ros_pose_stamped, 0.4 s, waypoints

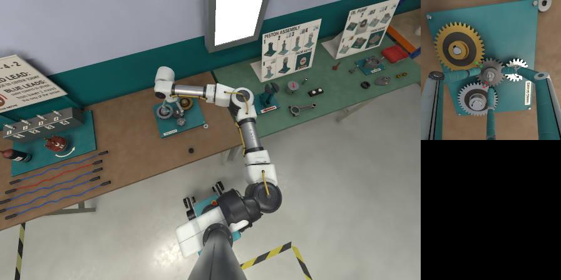R 690 -68 68, -1 0 -100, -75 66 0, 50, tips 0 -32 199, 28 16 199, -27 16 199. Base. Camera 114 -29 958, 32 -15 -93, -43 -91 0
pose: {position: {x: 0.6901, y: -0.0680, z: 0.0680}, orientation: {x: 0.412, y: -0.911, z: -0.001, w: 0.002}}
gripper: {position: 0.0504}
thumb: {thumb_x: 0.0000, thumb_y: -0.0316, thumb_z: 0.1994}
index: {index_x: 0.0275, index_y: 0.0161, index_z: 0.1994}
middle: {middle_x: -0.0272, middle_y: 0.0155, middle_z: 0.1993}
base: {forward: 0.0000, left: 0.0000, turn_left: 0.000}

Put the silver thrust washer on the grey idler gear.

pose: {position: {x: 0.6421, y: -0.1100, z: 0.1008}, orientation: {x: 0.413, y: -0.911, z: -0.001, w: 0.003}}
gripper: {position: 0.0431}
thumb: {thumb_x: 0.0000, thumb_y: -0.0292, thumb_z: 0.1996}
index: {index_x: 0.0250, index_y: 0.0142, index_z: 0.1996}
middle: {middle_x: -0.0249, middle_y: 0.0144, middle_z: 0.1995}
base: {forward: 0.0001, left: 0.0000, turn_left: 0.000}
